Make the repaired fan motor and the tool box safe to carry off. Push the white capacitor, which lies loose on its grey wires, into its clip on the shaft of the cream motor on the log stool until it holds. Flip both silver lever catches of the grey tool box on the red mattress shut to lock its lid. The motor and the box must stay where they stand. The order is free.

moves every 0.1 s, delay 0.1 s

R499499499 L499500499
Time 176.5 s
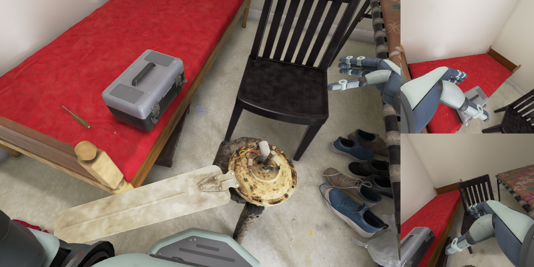C556 R573568335423540550556503583081t513490603i518589604m503590605r489590602e627555228 L424525338569541560571479433080t513510603i518411604m503411605r489410602e462498258

Rm500499500
Ri498500500m500484499r500491501
Ri496500500m500463488r500464495
Ri496500500m501452468r502446473
Ri497500500m502463463r502455456
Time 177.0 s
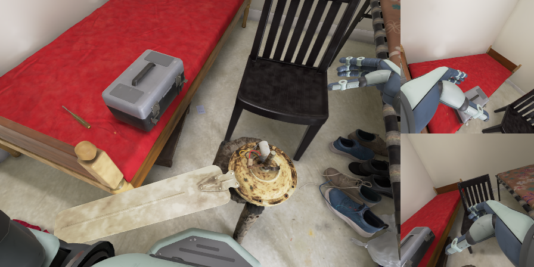C556 R573568335423540550556504583079t513490603i516589604m503573604r489578603e627555228 L424525338568541560571479433080t513510603i518411604m503411605r489410602e462498258

Rm502483472r502478459
Rr501496477
Rm500498494
Rm500499495r500500497
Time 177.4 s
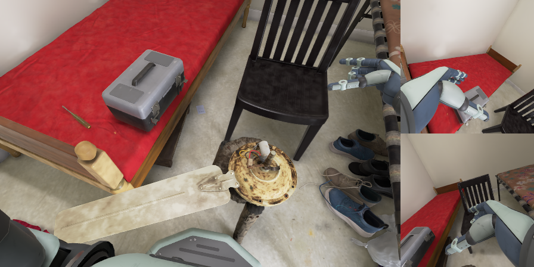C556 R573568335423540550556504583061t513490603i513589604m505537566r492533557e627555228 L424525338568541560571479433080t513510603i518411604m503411605r489410602e462498258

R500502500500498499500t500503501i500497501
R501507501499495497500t500505501i500495501
R502513501498491494500t500508501i500492501
R502517502498487492500t500510501i500491501
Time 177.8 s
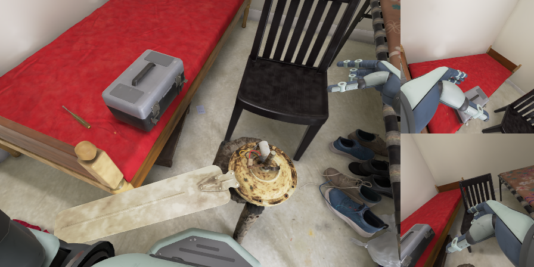C556 R573569335422542547553503585057t513492604i513586605m505536562r491533555e627555229 L424525338568541560571479433080t513510603i518411604m503411605r489410602e462498258

R503519503498485491500t500511500i500490500
R502520503499484491500t500511500i500490500
R502520502500484491500t500510500i500490500
R502520502500484492500t500506500
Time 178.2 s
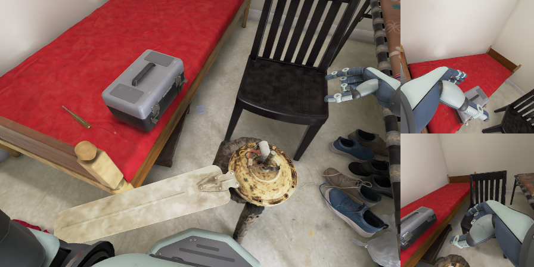C556 R574579336420554526531499595036t513506605i513573605m505536562r491533555e627554231 L424525338568541560571479433080t513510603i518411604m503411605r489410602e462498258

R502520503501484492500t501519498i501481498m500500498r500501498
R502520503502484492500t499500500i500499500m500501500r500501500
R502519502502484492500t500504500i500496500
R501518502503484493500t499493500i499508500r500500501
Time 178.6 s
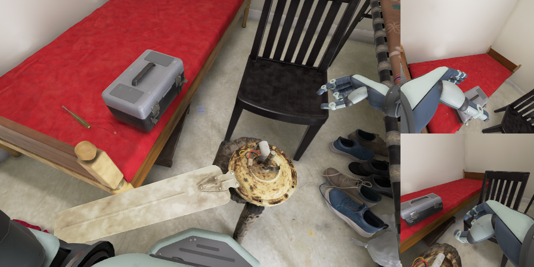C556 R576589337423564508506495600021t513516604i514562605m505537561r491534554e626552238 L424525338568541560571479433080t513510603i518411604m503411605r489410602e462498258

R501518502503484494500m500500501
R500518502504483494500i499504500
R499518501505483494500
R499518501505484494500
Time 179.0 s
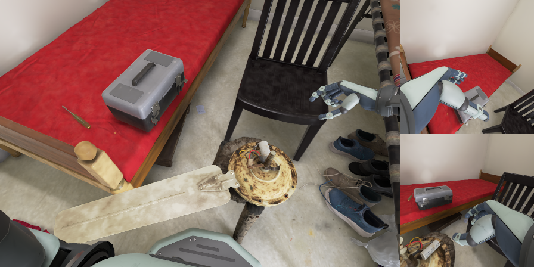C556 R576596337429570494483491598028t512511604i513567605m505537562r491534555e624550246 L424525338568541560571479433080t513510603i518411604m503411605r489410602e462498258

R498517501505484494500
R497517501505484495500
R496516501505483495500
R495515501506483496500
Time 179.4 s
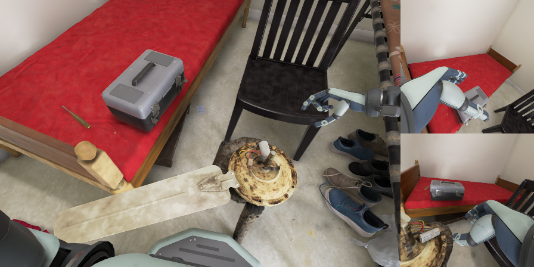C556 R576606338439577482455485588029t512511604i512567605m505537562r491534555e620550255 L424525338568541560571479433080t513510603i518411604m503411605r489410602e462498258

R493515500506484496500
R492514499506484496500
R491513499506483497500
R490513499506483497500
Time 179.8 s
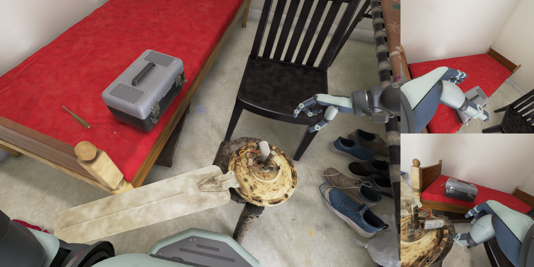C556 R573613338450583475433481572029t512511604i512567605m505537562r491534555e616551264 L424525338568541560571479433080t513510603i518411604m503411605r489410602e462498258

R489511499506483498500
R487509498506483498500
R486508498506483498500
R486507497506483498500
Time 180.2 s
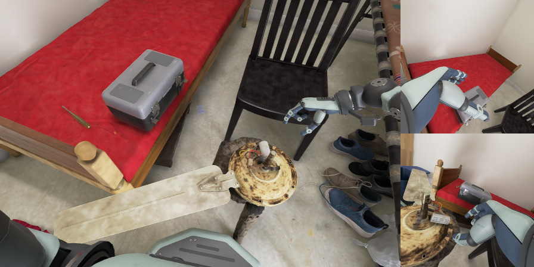C556 R568618337460587471417478550029t512511604i512567605m505537562r491534555e611554272 L424525338568541560571479433080t513510603i518411604m503411605r489410602e462498258

R485507497506483499500
R485506497505483500500
R486506498505484500500
R486506498505484500500
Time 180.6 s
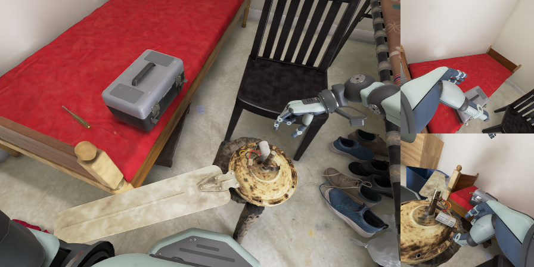C556 R563621336467589469407476528029t512511604i512567605m505537562r491534555e605555280 L424525338568541560571479433080t513510603i518411604m503411605r489410602e462498258

R488504498505486500500
R492503498504490500500
R496501498502494500500 L500499499
R498500498
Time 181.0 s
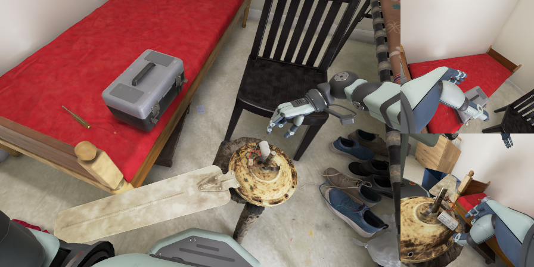C556 R559623335474592470403474506029t512511604i512567605m505537562r491534555e600557284 L424525338568541560571479433080t513510603i518411604m503411605r489410602e462498258

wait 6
R499499499
hold
R500499499
hold
R499500499
R494506499
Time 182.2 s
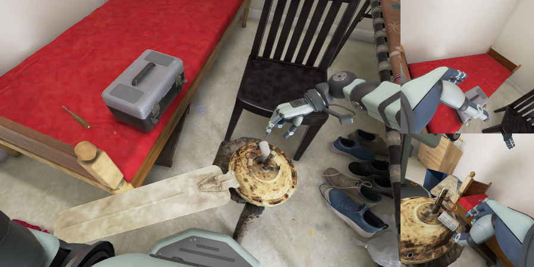C556 R558623335474592469403474505029t512511604i512567605m505537562r491534555e599557285 L424525338568541560571479433080t513510603i518411604m503411605r489410602e462498258

R489512499499499500500
R488515498
R489514497499499500500
R491513497
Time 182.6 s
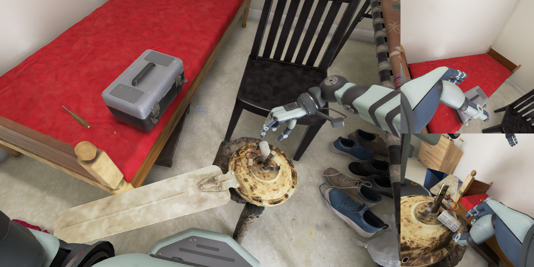C556 R555628335475591468403475504029t512511604i512567605m505537562r491534555e597559287 L424525338568541560571479433080t513510603i518411604m503411605r489410602e462498258

R494511497
R496510496
R497509496
R499504497
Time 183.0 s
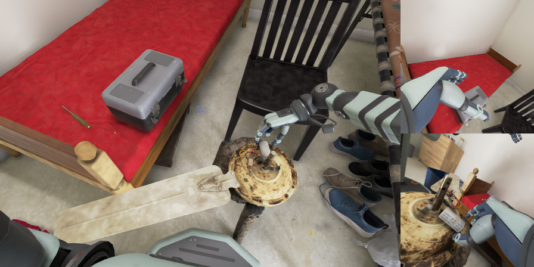C556 R552633334475591467403474504029t512511604i512567605m505537562r491534555e596562288 L424525338569541560571479433080t513510603i518411604m503411605r489410602e462498258

hold
hold
Rt500503500i500498500
Rt500506500i500494500
Rt500509500i500491500
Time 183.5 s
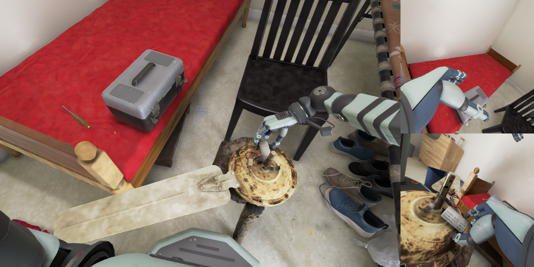C556 R551634333475591467403474504028t512511604i512567605m505537562r491534555e596562288 L424525338569541560571479433080t513510603i518411604m503411605r489410602e462498258

Rt500511500i500489500
Rt501505499i501494499
Rt502518496i503482495m500500498r500500498
Rt501504499i501493498m500500499r500499500
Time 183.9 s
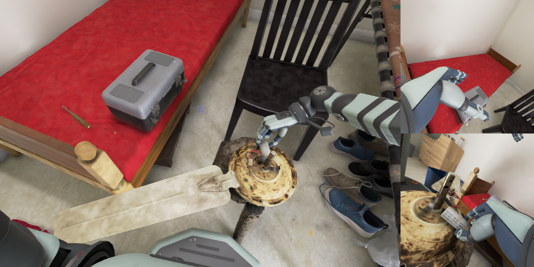C556 R551634333475591467403474504015t512520604i512558605m505537562r491534555e596562288 L424525338569541560571479433080t513510603i518411604m503411605r489410602e462498258

Rt502518495i503481494m500500498r500500499
Rt503531486i505469485m500500497r500500498
R499500499t504536482i506465481
Rt505536482m500500497r500500498
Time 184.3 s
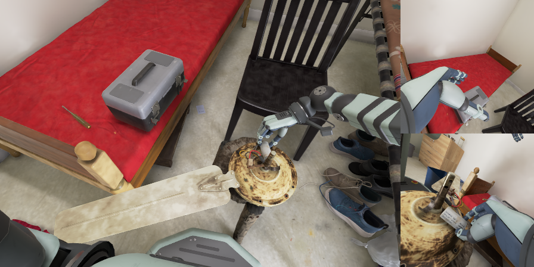C556 R551634333475591467403474504012t513522604i514555605m505537561r491534554e596562288 L424525338569541560571479433080t513510603i518411604m503411605r489410602e462498258

Rt505534483i506467482m500500497r500500498
Rt504531486i505469484r500500498
Rt504527489i505472487m500500497r500500498
Rt503523491i504476490r500500498
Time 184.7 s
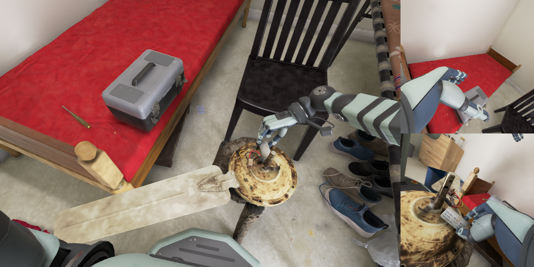C556 R551634333475591467403475504010t512523604i513555605m505537556r491534551e596562288 L424525338569541560571479433080t513510603i518411604m503411605r489410602e462498258

Rt503519494i503480493m500500498r500501498
Rt502516495i503483494m500501498r500501498
Rt502514496i503485495r500501498
R500500499i502486496
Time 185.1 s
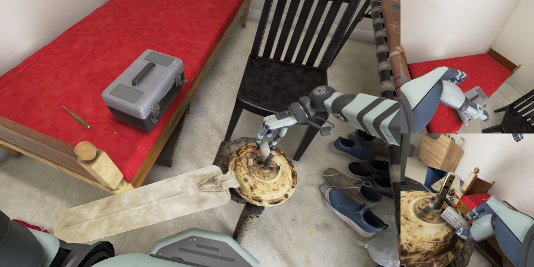C556 R551634333475591467403475504011t513522604i513555605m505537554r491535549e596562288 L424525338569541560571479433080t513510603i518411604m503411605r489410602e462498258

R501499499t501517495i502483494r500501499
R502495498501500500500t501518495i502482494r500501499
R504491497502501501500t502520494i503480493
R506490496504502503500t502521493i504479492
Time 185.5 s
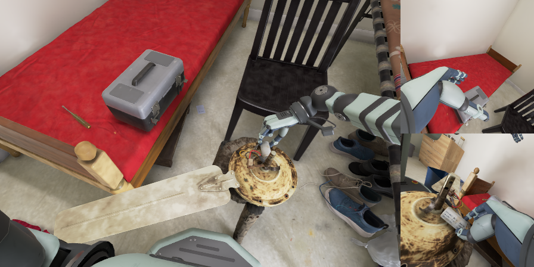C556 R552633333474591468403474504012t513522604i513555605m505538553r491536547e596561288 L424525338569541560571479433080t513510603i518411604m503411605r489410602e462498258

R508492495507503505500
R509493493509504507500t502520494i503480493
R509493491509505508500
R507494488507503506500
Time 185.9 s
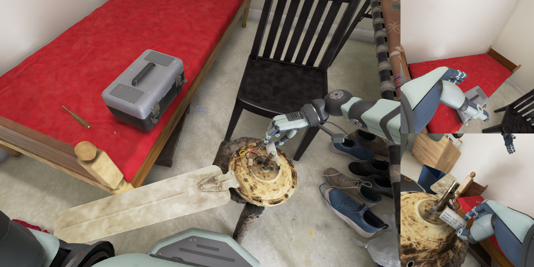C556 R555630331465592480406466506012t512522604i514555605m505538553r491536547e603558282 L424525338569541560571479433080t513510603i518411604m503411605r489410602e462498258

R505495486504502503500
R503496484t503517495i503483495e511493486
R501497485t502516495i502485495
R500498491t502514496i502486496
